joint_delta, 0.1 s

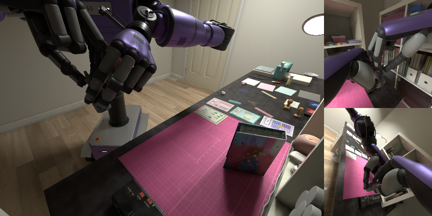R joints 94 -2 -73 50 115 -59 -59, 857 262 348, 15 33 -93, -19 93 30, 8, tips 26 63 217, 41 93 219, 11 101 219, -18 75 98, -39 73 89. L joints 71 57 -66 121 26 -61 104, 867 282 292, 48 -47 -74, -86 -42 -29, 34, tips 28 -51 217, 42 -109 219, 11 -114 219, -18 -75 98, -38 -74 89. Torso joints 404. Camera 1225 467 487, -84 -1 -54, -3 100 2

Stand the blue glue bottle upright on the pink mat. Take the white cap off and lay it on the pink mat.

R508474504445522457436492t498513496i499496498m500494497r500501500l501499500 L500500499502497501499485t499478494i498511496m500514495r500500500l501500500
